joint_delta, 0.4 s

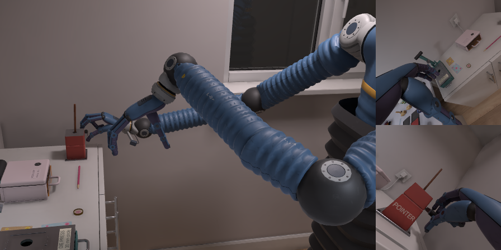R joints 30 42 -29 58 41 23 9, 938 -626 863, 90 0 -44, 44 0 90, 38, tips 15 15 145, 24 69 142, 6 68 142, -9 32 67. L joints 74 24 -72 99 42 -90 67, 774 -24 1084, 0 0 -100, -100 0 0, 116, tips 15 27 139, 23 -111 142, 6 -111 142, -11 -111 137. Torso joints 483. Camera 872 990 1579, -20 -90 -39, -98 20 3

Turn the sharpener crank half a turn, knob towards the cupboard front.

R489504511515504493493499t500500500i500499500m500501500r500500503
